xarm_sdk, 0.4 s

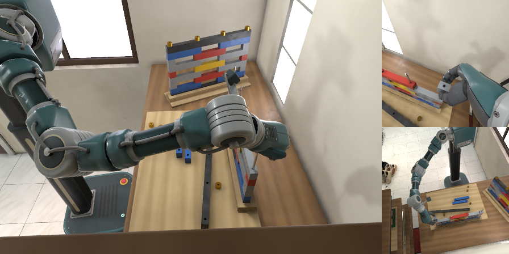R 641 -431 298, 7 42 -91, 99 -12 1, 17, tips 15 29 124, 23 62 125, 6 61 125, -10 43 56, -22 42 51. Base. Camera 417 -797 743, 11 71 -70, 99 -17 -2
arm.set_servo_cartesian([641.2, -431.4, 297.6, 179.1, -25.1, 83.3])
arm.set_gripper_position(151)
arm.move_thumb(14.9, 29.4, 123.9)
arm.move_index(23.2, 61.7, 125.1)
arm.move_middle(6.3, 61.3, 124.9)
arm.move_ring(-10.0, 42.8, 56.0)
arm.move_little(-21.9, 41.5, 51.0)
base.move(0.0, 0.0, 0.0)

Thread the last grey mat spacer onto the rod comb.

arm.set_servo_cartesian([640.8, -431.3, 301.0, 179.4, -25.1, 83.2])
arm.set_gripper_position(23)
arm.move_thumb(16.2, 44.7, 119.3)
arm.move_index(22.1, 54.8, 122.6)
arm.move_middle(6.0, 54.7, 122.3)
arm.move_ring(-10.3, 42.2, 56.3)
arm.move_little(-21.4, 41.1, 51.3)
base.move(0.1, 0.1, 0.0)
